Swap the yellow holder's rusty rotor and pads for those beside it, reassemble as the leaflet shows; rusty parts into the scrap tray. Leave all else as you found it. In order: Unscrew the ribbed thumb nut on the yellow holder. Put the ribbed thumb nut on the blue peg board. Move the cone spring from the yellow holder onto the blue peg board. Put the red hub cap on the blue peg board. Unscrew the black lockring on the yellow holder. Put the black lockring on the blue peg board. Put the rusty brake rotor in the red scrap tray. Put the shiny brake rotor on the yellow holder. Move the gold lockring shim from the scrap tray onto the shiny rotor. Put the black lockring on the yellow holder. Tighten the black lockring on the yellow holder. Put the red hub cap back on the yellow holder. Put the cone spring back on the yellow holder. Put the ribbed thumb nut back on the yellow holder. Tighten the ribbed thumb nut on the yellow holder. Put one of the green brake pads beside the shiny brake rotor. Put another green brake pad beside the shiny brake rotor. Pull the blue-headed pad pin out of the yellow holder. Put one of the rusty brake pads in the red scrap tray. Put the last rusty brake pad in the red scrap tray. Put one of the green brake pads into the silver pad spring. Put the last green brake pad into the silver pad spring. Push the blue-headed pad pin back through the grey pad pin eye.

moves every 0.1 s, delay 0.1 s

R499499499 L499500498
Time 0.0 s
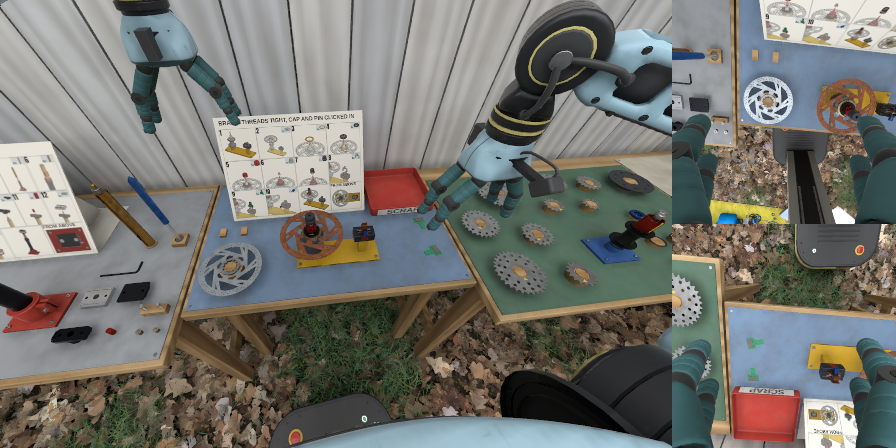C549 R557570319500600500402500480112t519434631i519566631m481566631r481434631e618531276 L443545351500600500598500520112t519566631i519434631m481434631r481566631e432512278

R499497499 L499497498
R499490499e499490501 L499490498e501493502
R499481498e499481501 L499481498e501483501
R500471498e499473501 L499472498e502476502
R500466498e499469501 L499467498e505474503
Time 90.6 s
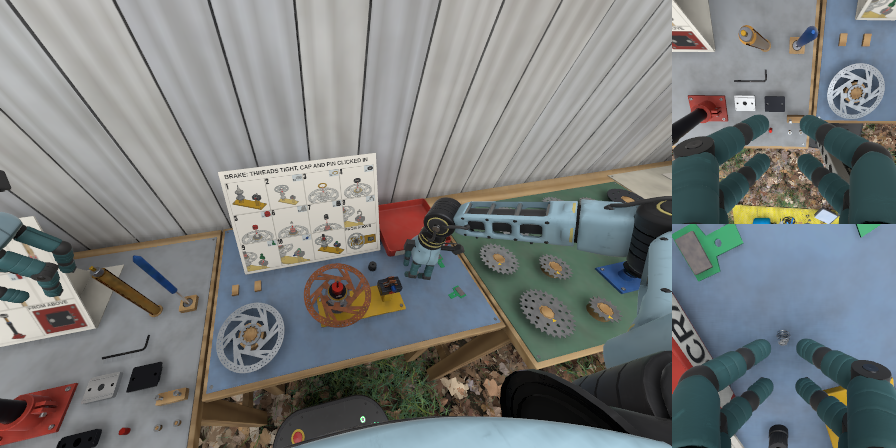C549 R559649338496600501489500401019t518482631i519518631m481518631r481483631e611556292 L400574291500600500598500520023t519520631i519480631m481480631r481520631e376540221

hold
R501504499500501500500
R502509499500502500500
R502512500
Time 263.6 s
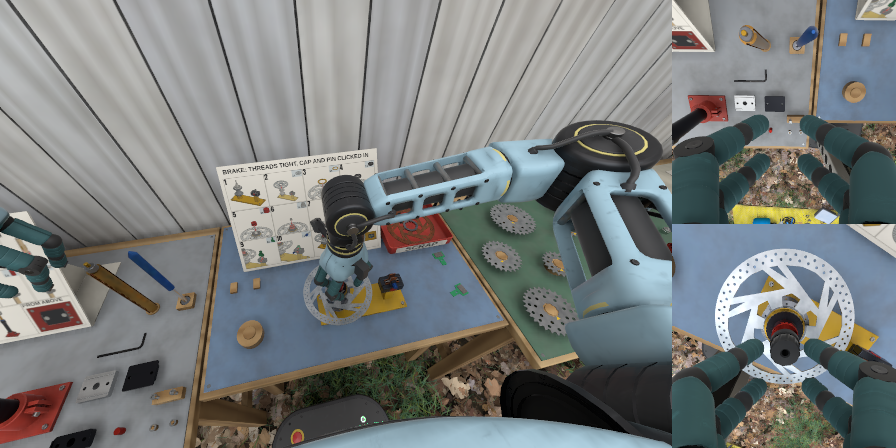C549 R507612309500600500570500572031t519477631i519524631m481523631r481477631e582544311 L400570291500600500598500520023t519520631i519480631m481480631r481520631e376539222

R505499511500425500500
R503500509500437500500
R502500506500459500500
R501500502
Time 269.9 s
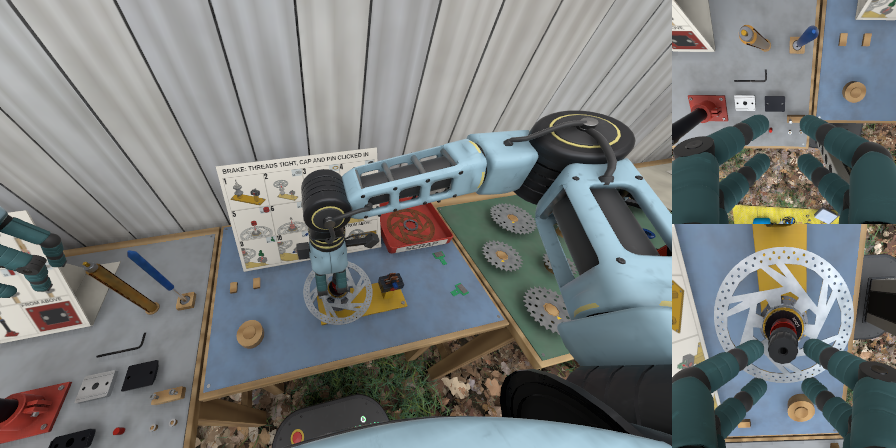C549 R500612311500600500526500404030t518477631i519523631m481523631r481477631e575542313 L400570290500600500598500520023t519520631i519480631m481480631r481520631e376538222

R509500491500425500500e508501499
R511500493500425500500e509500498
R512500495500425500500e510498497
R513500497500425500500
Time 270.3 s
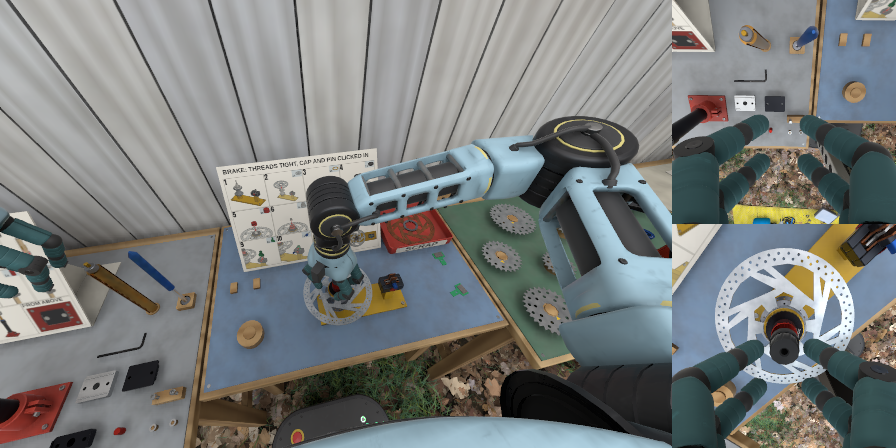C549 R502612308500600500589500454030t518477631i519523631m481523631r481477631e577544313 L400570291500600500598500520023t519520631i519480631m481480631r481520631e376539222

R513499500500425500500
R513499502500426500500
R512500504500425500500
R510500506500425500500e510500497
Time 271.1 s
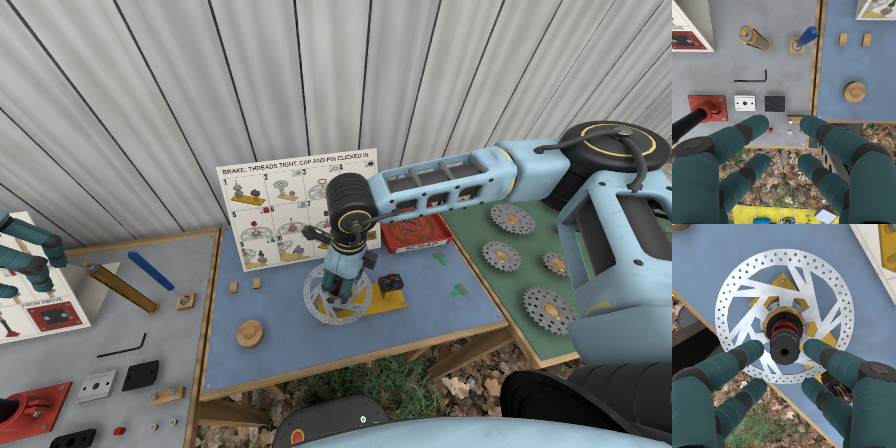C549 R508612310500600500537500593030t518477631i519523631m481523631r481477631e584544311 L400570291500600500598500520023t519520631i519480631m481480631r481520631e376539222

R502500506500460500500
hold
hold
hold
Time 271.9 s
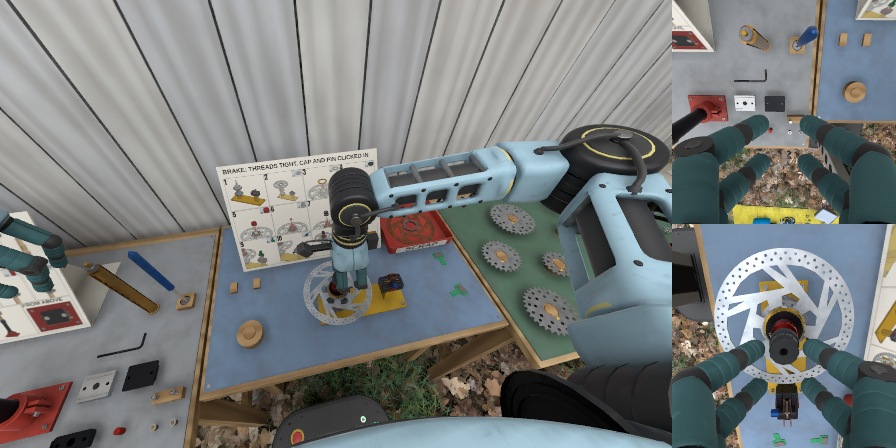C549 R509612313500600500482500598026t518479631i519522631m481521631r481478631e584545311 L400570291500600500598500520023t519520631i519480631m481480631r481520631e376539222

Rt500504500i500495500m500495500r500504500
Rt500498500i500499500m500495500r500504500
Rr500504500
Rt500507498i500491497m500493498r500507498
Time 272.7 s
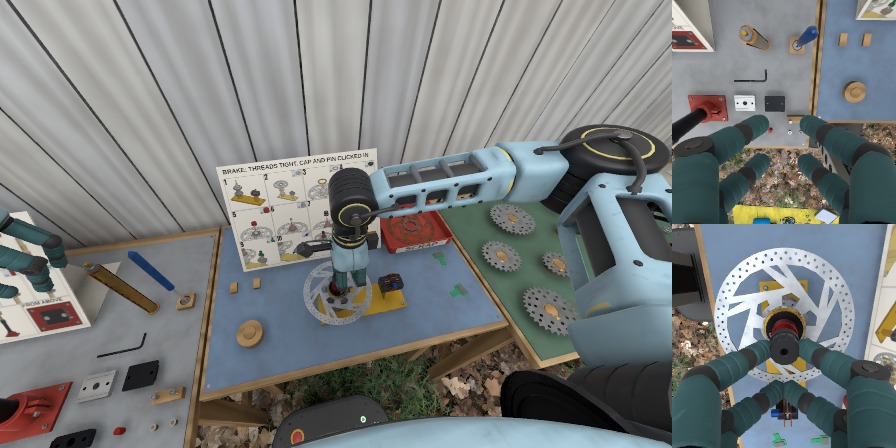C549 R509612313500600500482500598015t518485630i519516631m481505627r481495627e584545311 L400570291500600500598500520023t519520631i519480631m481480631r481520631e376539222

R501499496500523500500t500523489i500465480m500478486r500522486
R500499492500545500500i500466481m500479487r500521487e500495500
R499499489501563500500i500467481
R497499489500571500500t501522490i500467482m500480488r500520488
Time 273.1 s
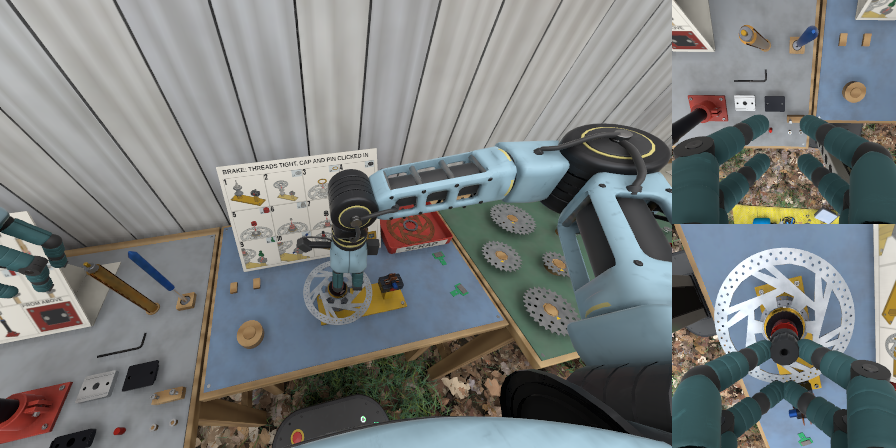C549 R509612312500600500511500599015t518485630i519516631m481505627r481495627e584545311 L400570291500600500598500520023t519520631i519480631m481480631r481520631e376539222

R495499489500574500500i500468482
R493499491500575501500t500521490m500481488r500519488
R491499492500575500500i500469483m500482489r500519489
R490499494500576500500t500521491i500469484r500518489e488497504
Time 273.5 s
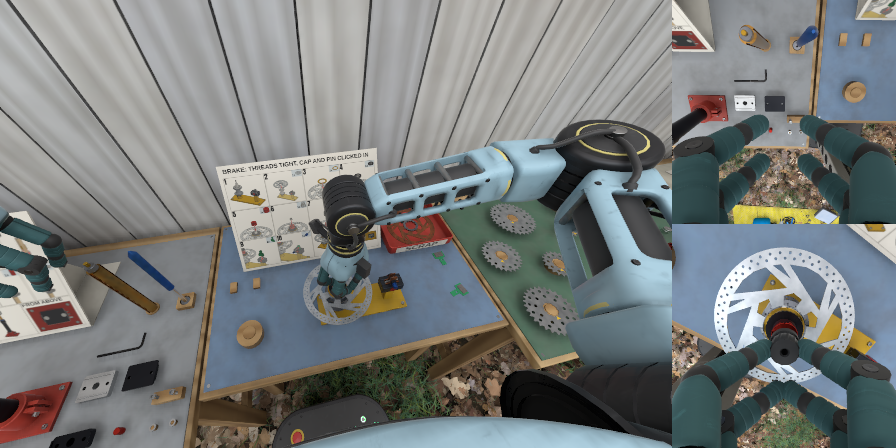C549 R507612308500600500580500561015t519485630i519516631m481505627r481494627e582544311 L400570291500600500598500520023t519520631i519480631m481480631r481520631e376539222

R489499497500576500500e487497504
R489499499500576500500e487495503
R490499501501575500500t500520491i500470484m500483490r500517490e489498503
R491499504501575500500t500518492i500471485m500484491r500516491e490498502
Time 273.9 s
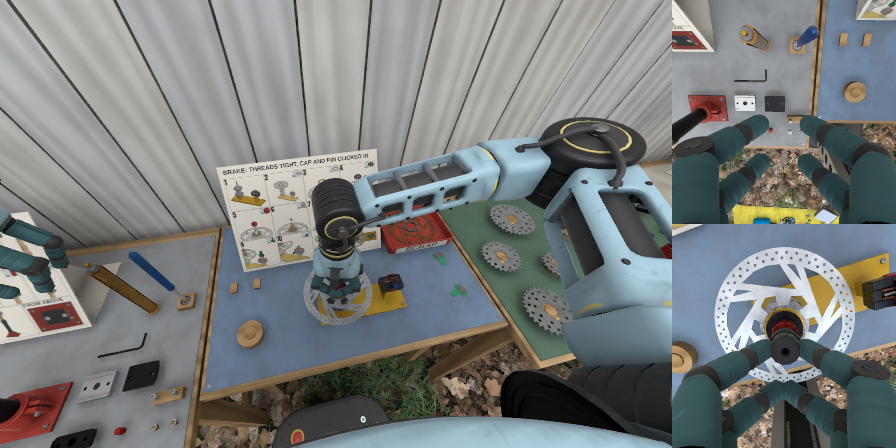C549 R503613308500600500598500481015t519485630i519517631m481505627r481494627e578543313 L400570291500600500598500520023t519520631i519480631m481480631r481520631e376539222

R492499506501575500500i500472486m500485492r500515492
R493499507500575501500t500517492i500473486m500486492r500514492
R495499509500575501500t500517493i500474488r500514493
R497499510500575500500m500487493r500513493
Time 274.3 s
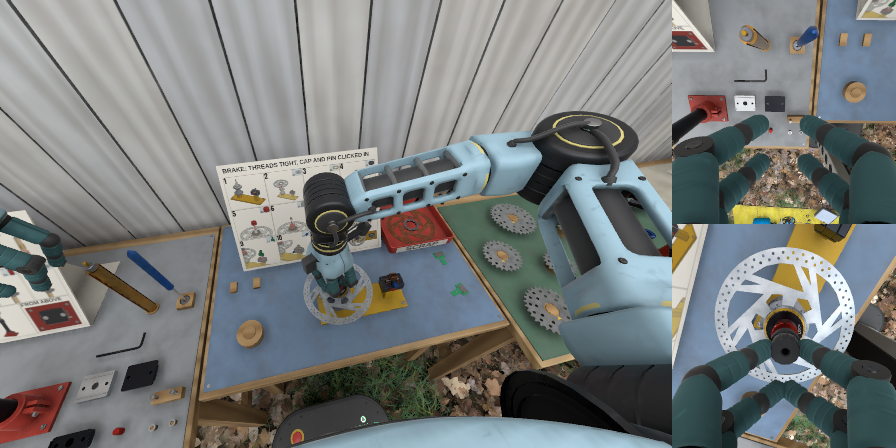C549 R500612310500600500552500415016t519485630i519517631m481505627r481494627e575542313 L400569290500600500598500520023t519520631i519480631m481480631r481520631e376538222

R500499510500576500500t500516493
R502499510500576500500
R504499510500576500500e502496499
R507499509500575500500i500475488m500488493r500512493
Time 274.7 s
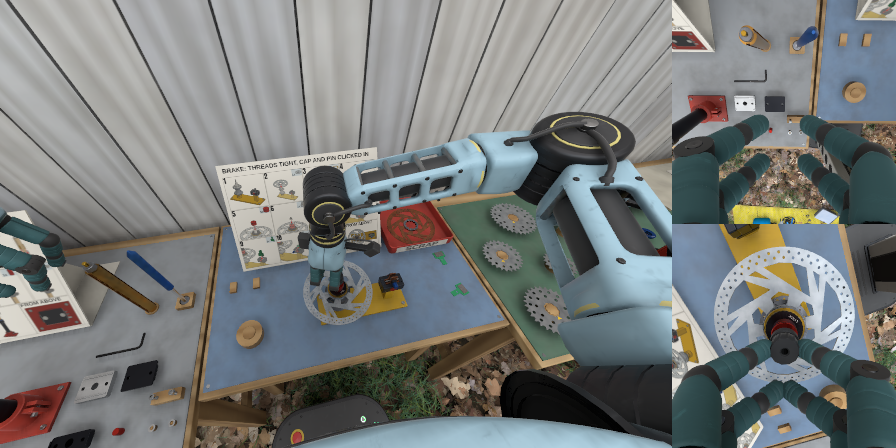C549 R500612313500600500472500404016t519485631i519517631m481505627r481494627e575542313 L400569290500600500598500520023t519520631i519480631m481480631r481520631e376538222

R509499507500575500500
R509499506500571500500
R507499503500552500500r500513493
R504499501500530500500
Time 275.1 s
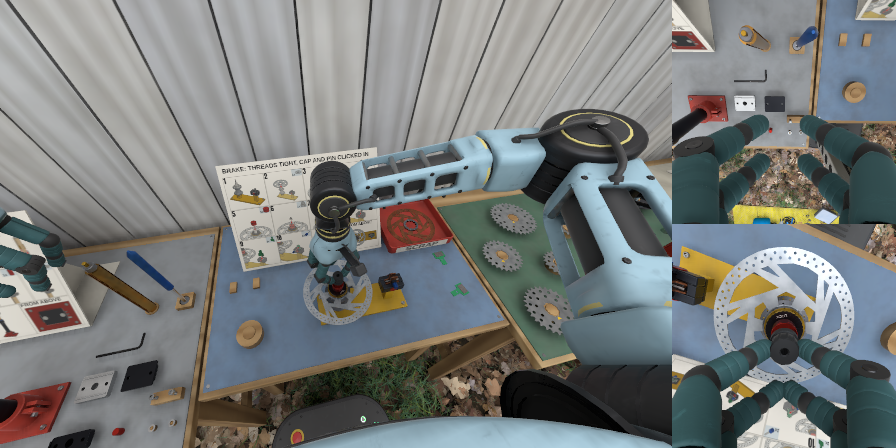C549 R502612316500600500411500454016t519485631i519517631m481505627r481494627e577541312 L400569290500600500598500520023t519520631i519480631m481480631r481520631e376538222

hold
hold
R500499499
hold
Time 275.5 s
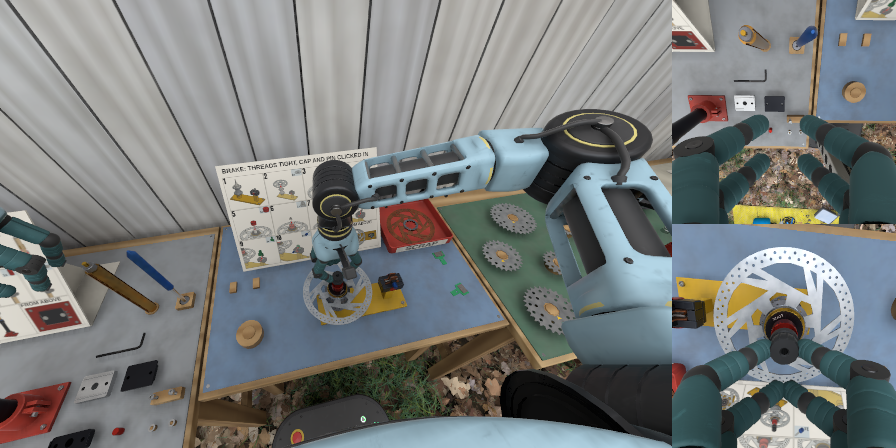C549 R503612317500600500404500470016t519485631i519517631m481505627r481494627e577541312 L400569290500600500598500520023t519520631i519480631m481480631r481520631e376538222

Rt500509497i500487495m500494497r500507497
Rt500499500i500499500m500499500r500499500
Rt500498500i500502500m500502500r500498500
Rt500496500i500504500m500504500r500496500
Rt500494499i500507499m500511501r500491501
Rt500494500i500506500m500513503r500489503
Rt500497500i500503500m500512503r500489503
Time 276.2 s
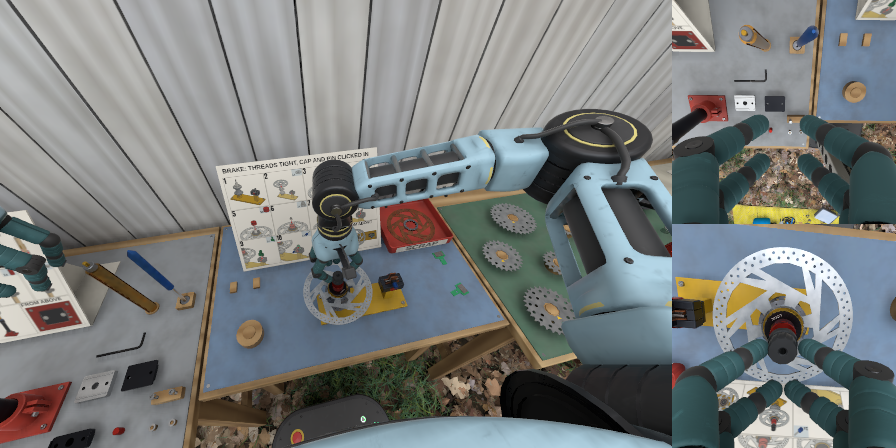C549 R502612317500600500405500470024t519480631i519520631m481509628r481490628e578541313 L400569291500600500598500520023t519520631i519480631m481480631r481520631e376538222

Rm500508502r500492502
R500500498500488500500m500505501r500495501
R496500496500465500500m500503501r500497501
R494500494501444500500m500502501e492500502
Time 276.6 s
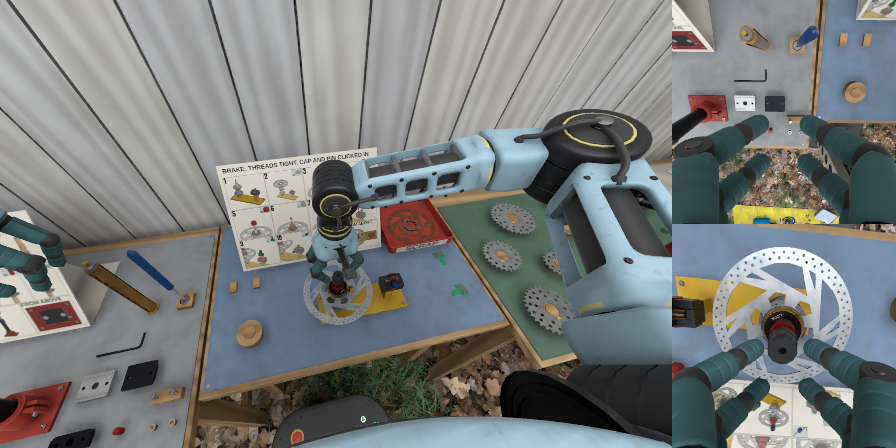C549 R502612317500600500405500468030t519477631i519523631m481521630r481479630e577541313 L400569291500600500598500520023t519520631i519480631m481480631r481520631e376538222

R493499492501431500500e492499502
R494499490500427500500m500501500r500499500
R496499488500425500500
R498500487500425500500
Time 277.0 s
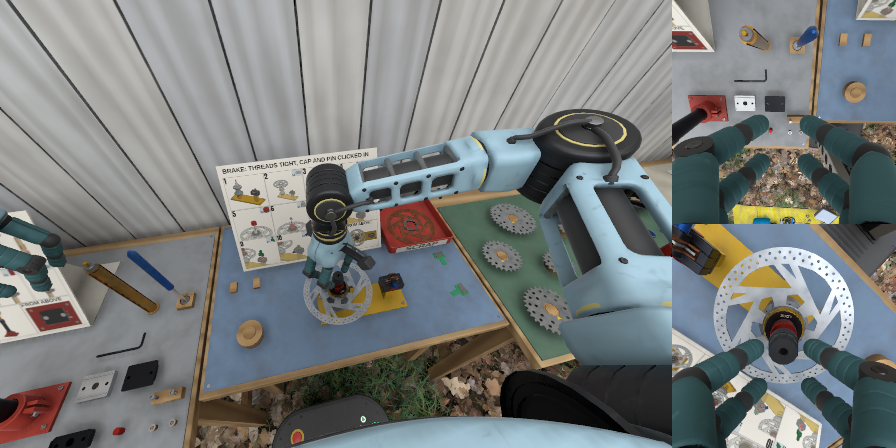C549 R500612315500600500446500416030t519477631i519523631m481523631r481477631e575542313 L400570291500600500598500520023t519520631i519480631m481480631r481520631e376538222

R501500487500424500500
R503500488500424500500e501501500
R506500489500424500500e504500499
R508499490500425500500e506500499
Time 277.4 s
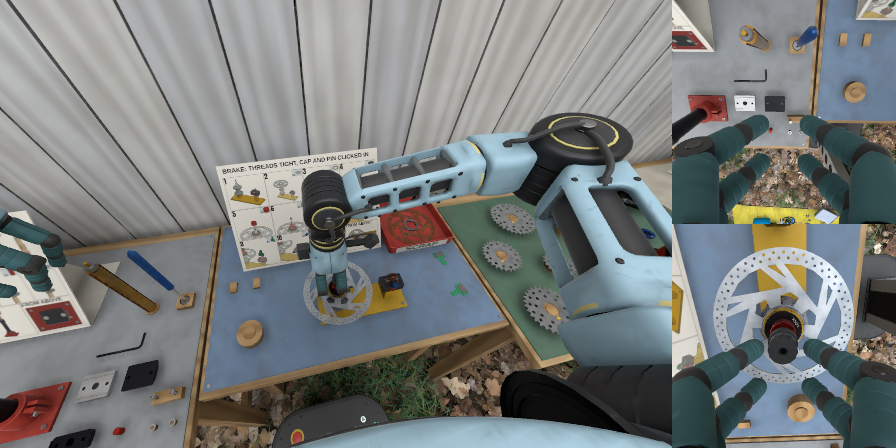C549 R500612311500600500526500404030t519477631i519523631m481523631r481477631e575543313 L400570291500600500598500520023t519520631i519480631m481480631r481520631e376538222

R510500491500425500500e508500498
R511499493500424500500
R512500495500424500500
R513499497500424500500
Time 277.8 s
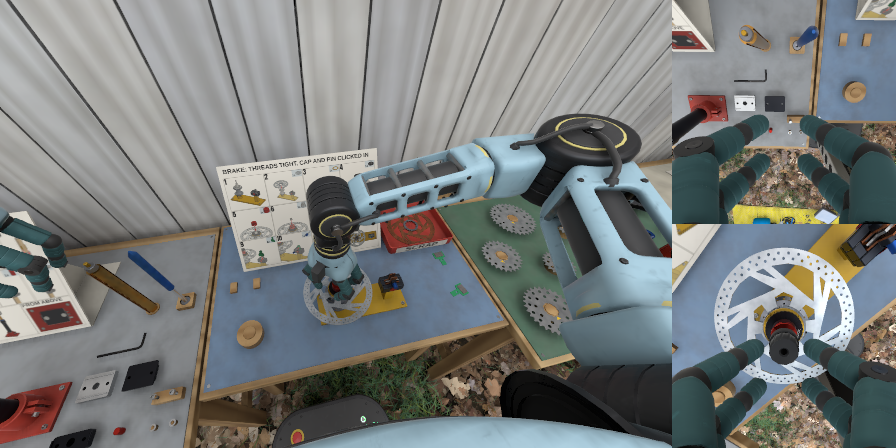C549 R502612308500600500589500455030t519477631i519523631m481523631r481477631e577543313 L400570291500600500598500520023t519520631i519480631m481480631r481520631e376539222

R513500500500424500500
R512500502500424500500e512502497
R511500505500425500500e510500497
R510499507500425500500e509499497
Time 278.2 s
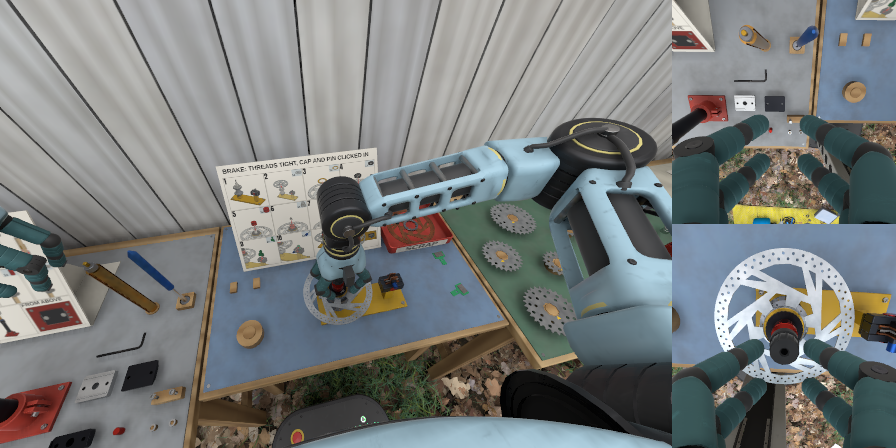C549 R506612308500600500593500537030t519477631i519523631m481523631r481477631e581544312 L400570291500600500598500520023t519520631i519480631m481480631r481520631e376539222

R509500509500424500500e508500497
R507499510500424500500e505502498
R504500511500424500500e503501499
R501500511500424500500
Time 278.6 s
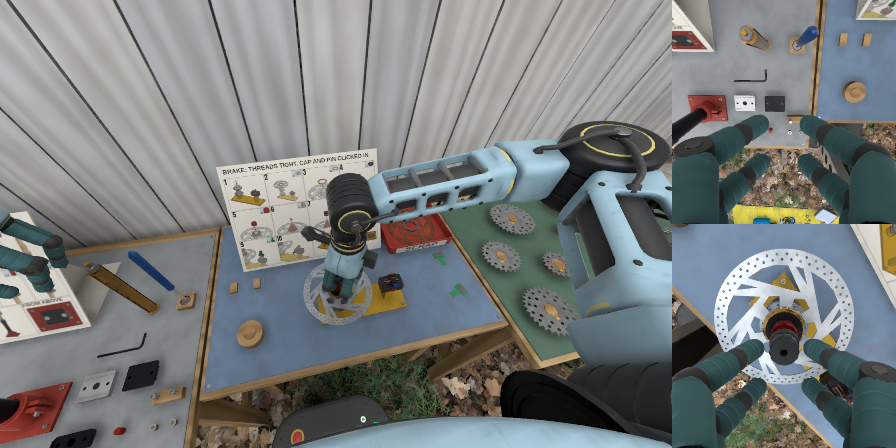C549 R508612311500600500535500594030t519477631i519523631m481523631r481477631e584544311 L400570291500600500598500520023t519520631i519480631m481480631r481520631e376539222

R499500511500424500500
R498499509500437500500
R499499505500459500500
hold
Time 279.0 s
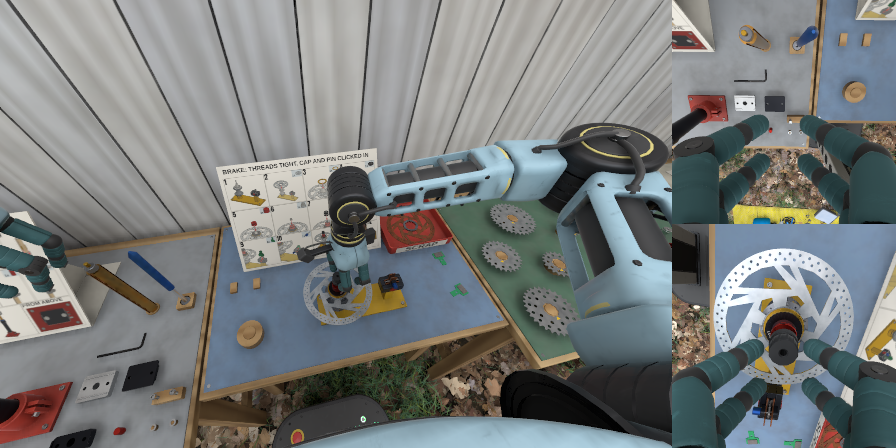C549 R508612314500600500456500590030t519477631i519523631m481523631r481477631e584545311 L400570291500600500598500520023t519520631i519480631m481480631r481520631e376539222

hold
hold
hold
Rt500505500i500495500m500495500r500505500
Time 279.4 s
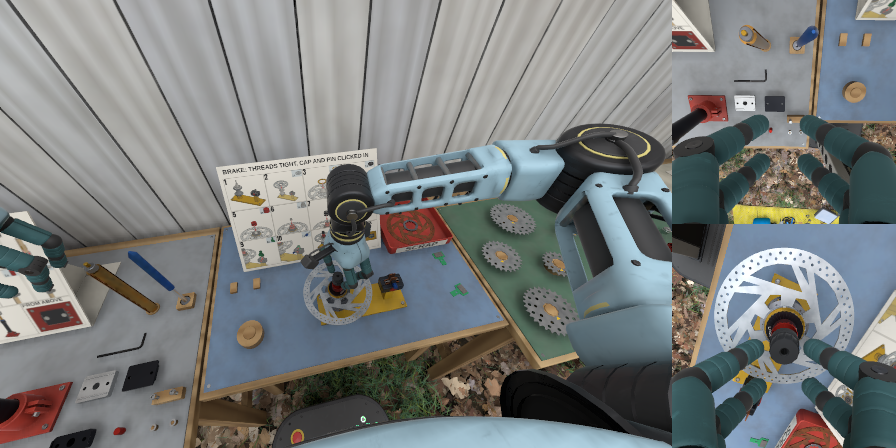C549 R508612315500600500441500581030t519477631i519523631m481523631r481477631e583545311 L400570291500600500598500520023t519520631i519480631m481480631r481520631e376539222

hold
Rr500505500
Rt500505500i500495500m500495500r500505500
Rt500504500i500495500m500496500r500505500
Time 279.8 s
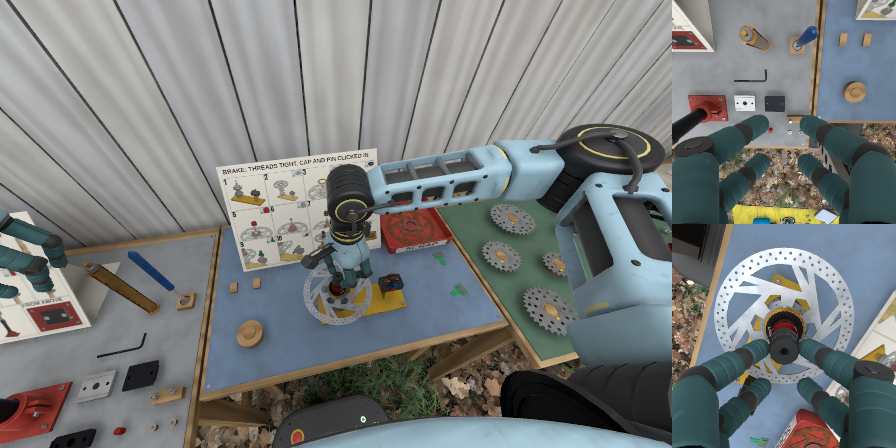C549 R508612315500600500441500581021t519482631i519519631m481519631r481481631e583545311 L400570291500600500598500520023t519520631i519480631m481480631r481520631e376539222

Rt500505500i500500501m500496500r500505500
Rt500499500i500501500m500496500r500505500
Rm500496500r500505500
R500500500m500496500r500505500
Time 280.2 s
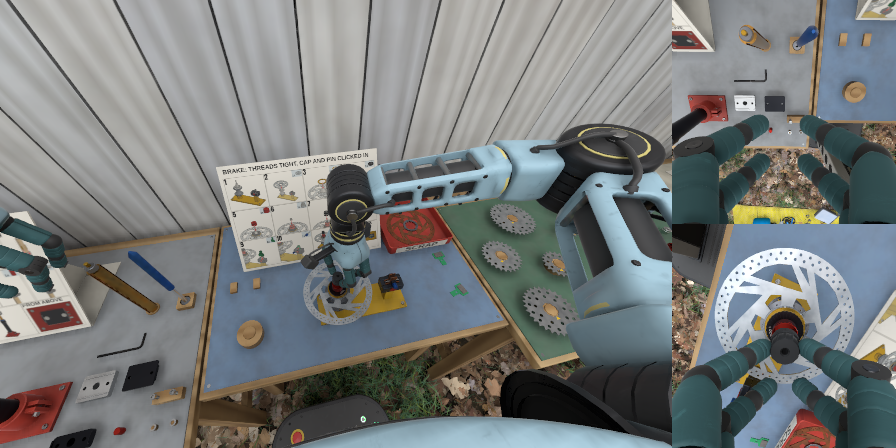C549 R508612315500600500441500581020t519483631i519519632m481514631r481487631e583545311 L400570291500600500598500520023t519520631i519480631m481480631r481520631e376539222

Rm500496500r500505500
Rm500496500r500505500
Rm500496500r500505500
Rm500496500r500504500
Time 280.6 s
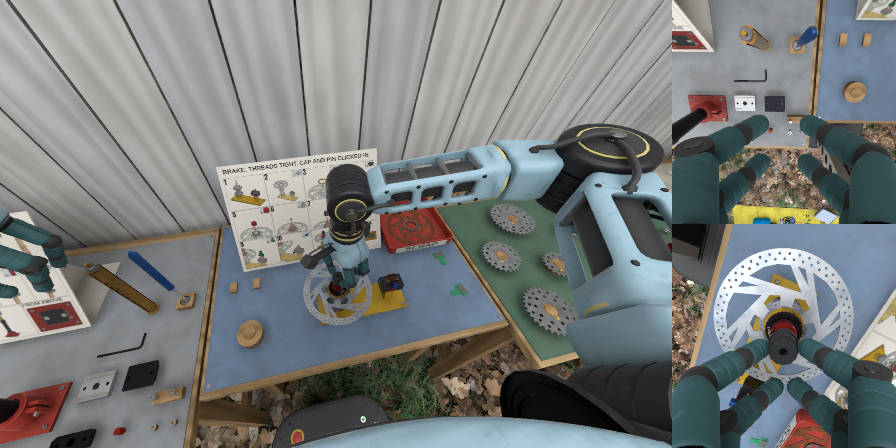C549 R508612315500600500441500581021t519482631i519519631m481510631r481492631e583545311 L400570291500600500598500520023t519520631i519480631m481480631r481520631e376539222

Rm500496500
Rt500505498i500492497m500493497r500507496
Rt500516494i500476490m500479488r500522487
Rt500525488i500464479m500467476r500534475
Rt500527486i500462476m500464472r500536471
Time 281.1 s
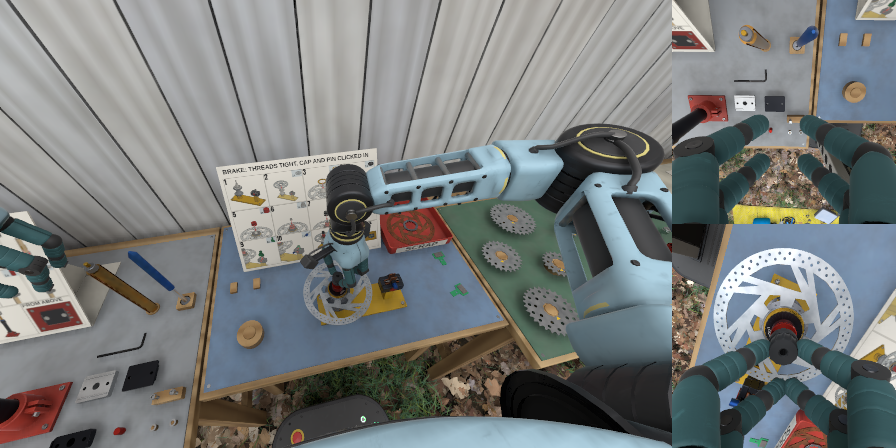C549 R508612315500600500441500581016t519484630i519516630m481506630r481496630e583545311 L400570291500600500598500520023t519520631i519480631m481480631r481520631e376539222

R501499498500504500500
R503499496500523500500
R504499492500545500500i500463475
R504499489500562500500e502498499
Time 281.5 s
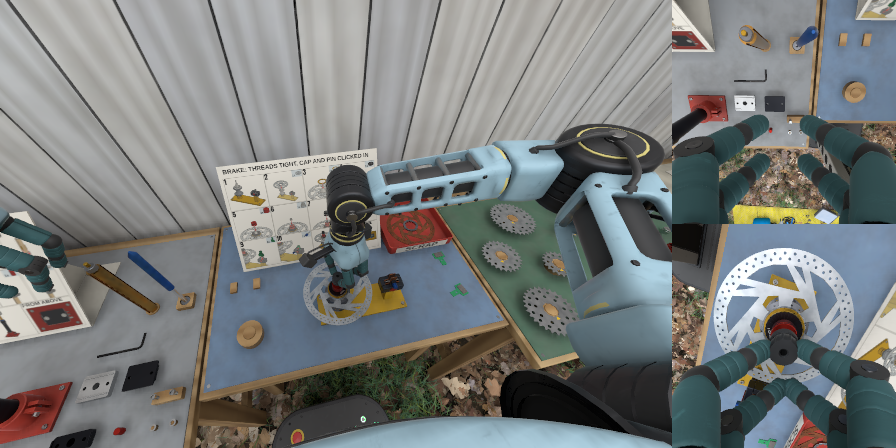C549 R508612314500600500451500587015t519485630i519515630m481506630r481496630e583545311 L400570291500600500598500520023t519520631i519480631m481480631r481520631e376539222

R502499488500571500500e502495499
R500499487500574500500
R498499487500575500500
R495499488500575500500
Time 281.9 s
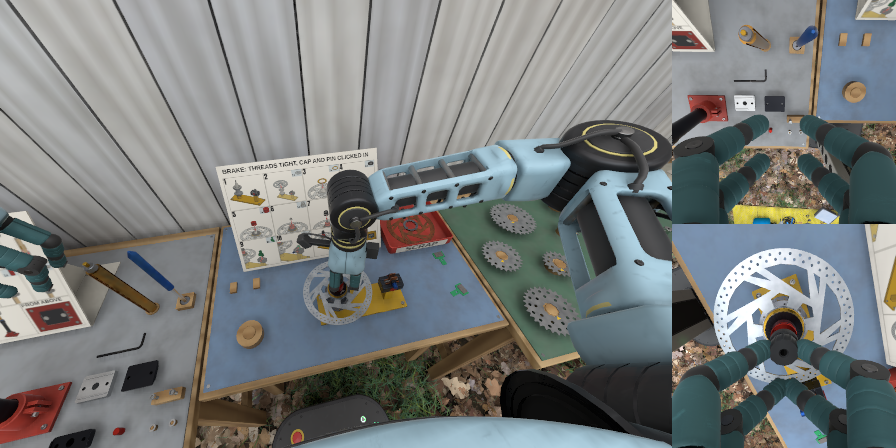C549 R508612311500600500525500597015t519485630i519516630m481506630r481496630e584544311 L400570290500600500598500520023t519520631i519480631m481480631r481520631e376538222

R493499490500575500500
R492499491500575500500
R490499493500575501500e489497503
R489499496501575501500
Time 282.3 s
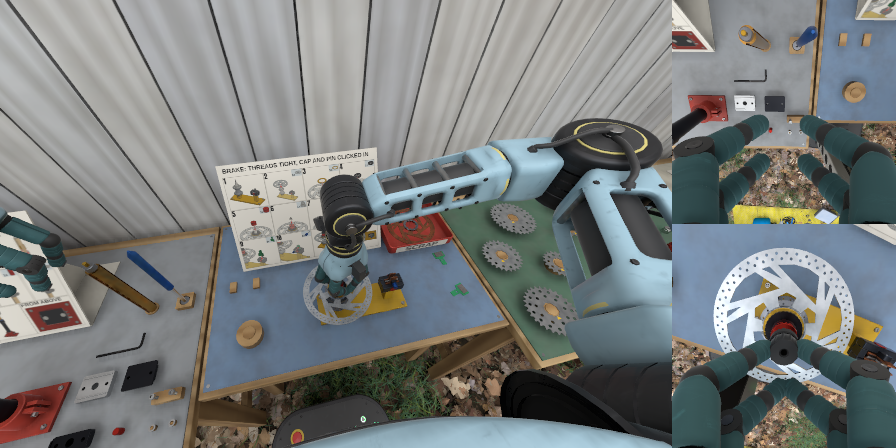C549 R506612308500600500589500546015t519485630i519515630m481506630r481496630e581544311 L400569290500600500598500520023t519520631i519480631m481480631r481520631e376538222

R489499498501575500500
R489499500500575500500
R489499503500575500500
R491499505500575501500
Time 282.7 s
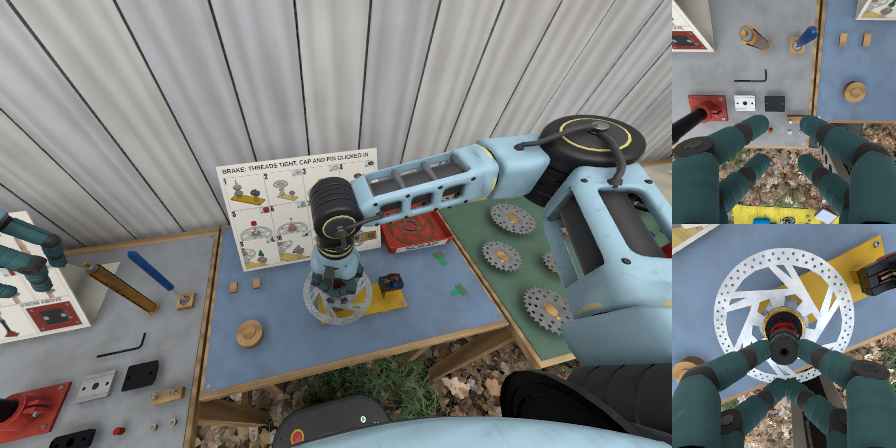C549 R502612308500600500594500466015t519485630i519516630m481506630r481496630e578543313 L400570290500600500598500520023t519520631i519480631m481480631r481520631e376539222

R492499507501575501500
R494499509501575500500e494496501
R496499510500575500500
R498499510500575500500
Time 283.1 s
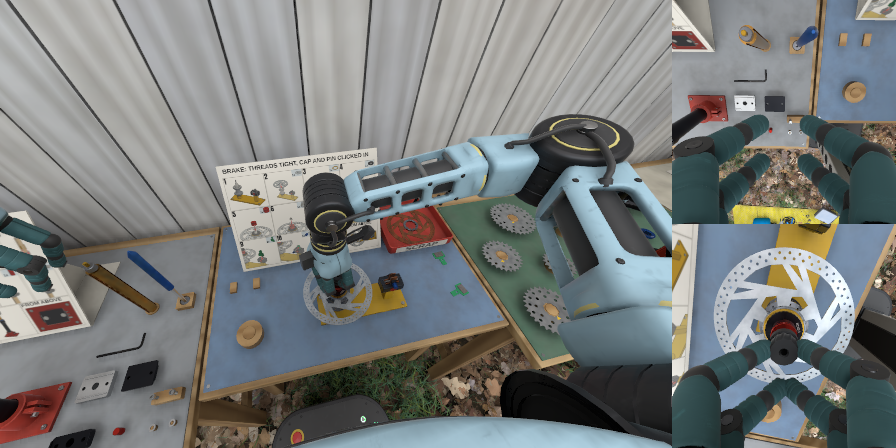C549 R500612310500600500538500407015t519485630i519515630m481506630r481496630e575543313 L400570290500600500598500520023t519520631i519480631m481480631r481520631e376538222

R501499511500575500500
R503499510500575500500
R505499509500571500500
R504499506501552500500
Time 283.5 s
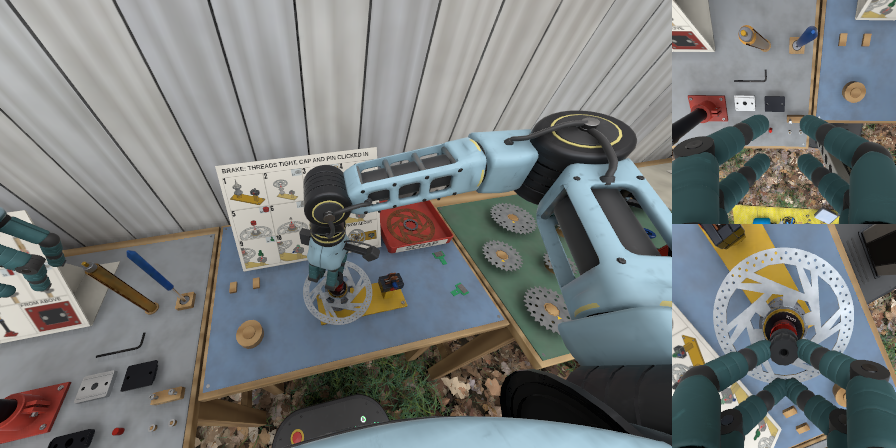C549 R500612314500600500458500409014t518485630i519515630m481506630r481496630e575542313 L400569290500600500598500520023t519520631i519480631m481480631r481520631e376538222

R503499503501530500500
hold
hold
hold
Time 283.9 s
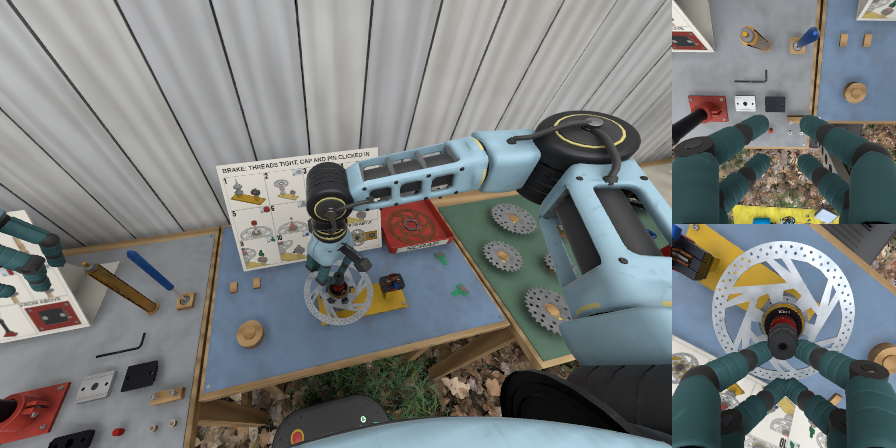C549 R500612315500600500429500430013t517485630i519514630m481506630r481496630e576542312 L401570290500600500598500520023t519520631i519480631m481480631r481520631e377538221

hold
Rt501513495i500480491m500480489r500520488
Rt501500500i500499500m500499500r500499500
Rt500498500i500502500m500502500r500498500
Rt500496500i500504500m500504500r500496500
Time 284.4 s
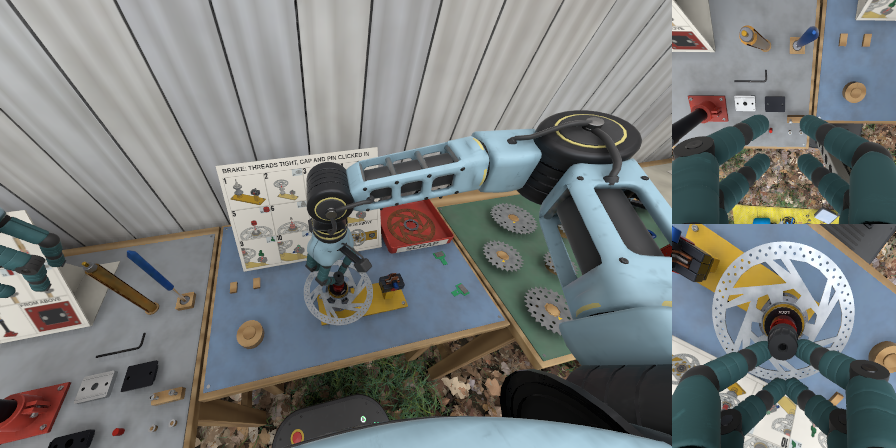C549 R500612316500600501428500430016t517484630i519516630m481507631r481495631e576542313 L401569290500600500598500520023t519520631i519480631m481480631r481520631e377538221

Rt500491500i500509500m500515500r500486500
Rt501489500i500511500m500515500r500483500
Ri500509500
Rt501499500i500502500m500507500
